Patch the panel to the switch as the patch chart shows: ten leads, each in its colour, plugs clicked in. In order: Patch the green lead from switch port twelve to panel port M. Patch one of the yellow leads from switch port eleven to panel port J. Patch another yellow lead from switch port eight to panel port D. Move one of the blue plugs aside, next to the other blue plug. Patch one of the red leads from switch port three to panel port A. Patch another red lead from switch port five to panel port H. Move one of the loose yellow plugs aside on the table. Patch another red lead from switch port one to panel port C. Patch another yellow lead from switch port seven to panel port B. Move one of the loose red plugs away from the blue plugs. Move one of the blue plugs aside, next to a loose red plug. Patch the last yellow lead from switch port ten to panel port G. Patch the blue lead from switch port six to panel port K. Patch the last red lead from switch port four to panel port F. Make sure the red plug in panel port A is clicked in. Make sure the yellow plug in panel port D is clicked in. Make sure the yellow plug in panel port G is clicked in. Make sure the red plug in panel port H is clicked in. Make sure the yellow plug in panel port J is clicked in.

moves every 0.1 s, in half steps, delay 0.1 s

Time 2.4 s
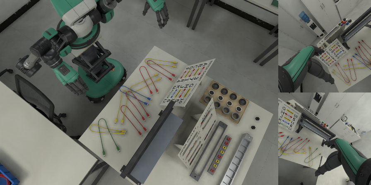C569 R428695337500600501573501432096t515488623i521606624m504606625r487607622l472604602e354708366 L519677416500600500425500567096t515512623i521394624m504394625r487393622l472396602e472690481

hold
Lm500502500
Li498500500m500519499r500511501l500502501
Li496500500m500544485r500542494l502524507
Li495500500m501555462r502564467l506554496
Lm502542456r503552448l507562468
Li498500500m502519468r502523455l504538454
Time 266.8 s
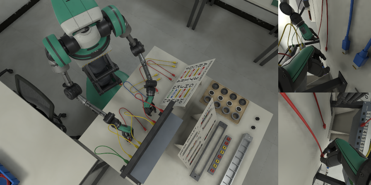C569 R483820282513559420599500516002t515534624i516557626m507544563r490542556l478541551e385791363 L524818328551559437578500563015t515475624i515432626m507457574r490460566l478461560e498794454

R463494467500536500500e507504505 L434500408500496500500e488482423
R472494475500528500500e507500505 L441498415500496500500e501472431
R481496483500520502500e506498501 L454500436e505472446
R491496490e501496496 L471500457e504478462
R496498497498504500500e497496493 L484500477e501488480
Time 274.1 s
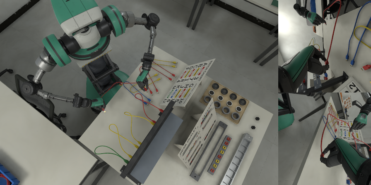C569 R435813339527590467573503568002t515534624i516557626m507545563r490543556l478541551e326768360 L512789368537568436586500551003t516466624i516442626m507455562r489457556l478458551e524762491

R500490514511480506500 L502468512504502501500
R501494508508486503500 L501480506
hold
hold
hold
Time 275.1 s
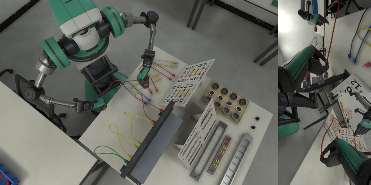C569 R437811337529593478560500580002t515534624i516557626m507545563r490543556l478541551e330770350 L513783368539569439584501554003t516466624i516442626m507455562r489457556l478458551e522757491

B532454543
B529459540
B522468531
B513482518
hold
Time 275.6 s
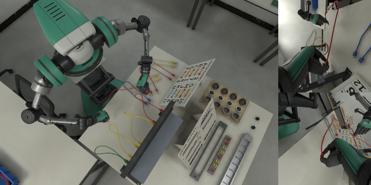C569 R443812317532593483549499587002t515534624i516557626m507545563r490543556l478541551e336770316 L514784358546569445577500564003t516466624i516442626m507455562r489457556l478458551e507757482

hold
hold
hold
L499500496
hold
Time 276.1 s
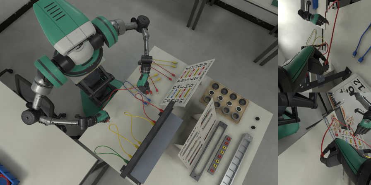C569 R443811317532593483549500587002t515534624i516557626m507545563r490543556l478541551e337770314 L515784358547569445576500565003t516466624i516442626m507455562r489457556l478458551e506757481

hold
hold
hold
Lt500492498
R500498500
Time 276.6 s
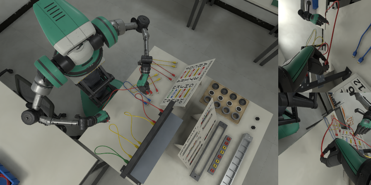C569 R443811317532593483549500587002t515534624i516557626m507545563r490543556l478541551e337770314 L514783358547569445576500565003t516466624i516442626m507455562r489457556l478458551e506757481

R502486500 L502498500
R506470501498500498500 L504498499
R510444502499498496500 L507496497
R513420504497498493500 L509496495498498500500
R518398503497498493500 L511494496
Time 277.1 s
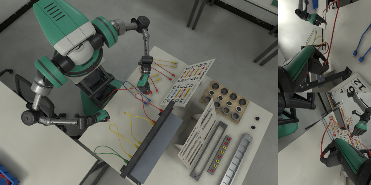C569 R444804317533593482548499588002t515534624i516557626m507545563r490543556l478541551e337769313 L515783358547569445576500565003t515466624i516442626m507455562r489457556l478458551e506757481

R522388504495498491500 L513494496498498498500
R526386502495496491500 L515494494498498498500
R533392495496498489500 L517494493498496498500
R545408483494498485500 L519490493496496497500
R559422471491498480500 L520488491496496497500
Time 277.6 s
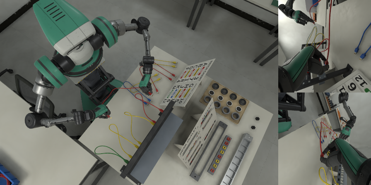C569 R451777317541589479547499588002t515534624i516557626m507545563r490543556l478541551e346766307 L519782356549568445575500567003t515466624i516442626m507455562r489457556l478458551e507758480

R576438460488498476500 L522486491495494495500
R587448454486502473500 L524486490495492495500
R593452451486504473500 L524486492495492493500
R595452453486506473500 L522484491495492495500
R597458453486508473500 L520482491495490495500
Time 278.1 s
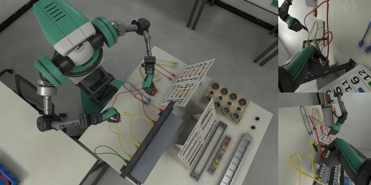C569 R472762305558576470547499588002t515534624i516557626m507545563r490543556l478541551e363767303 L525778354555563445571500571003t515466624i516442626m507455562r489457556l478458551e507760478

R599466455486512475500 L518480491495488495500
R592474458487514480500 L513480492495490495500
R581480465489514482500 L510482491497492495500
R559488475492512487500 L507486495498494498500
R537494484495508491500 L505490497
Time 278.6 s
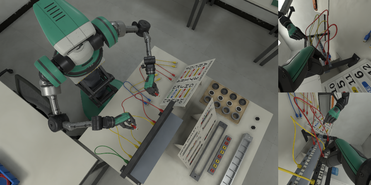C569 R495754295566562457555500583002t515534624i516557626m507545563r490543556l478541551e381766302 L529774352561559448565500576003t515466624i516442626m507455562r489457556l478458551e508761475

L502494498498498500500
L500498500
hold
hold
R500500500
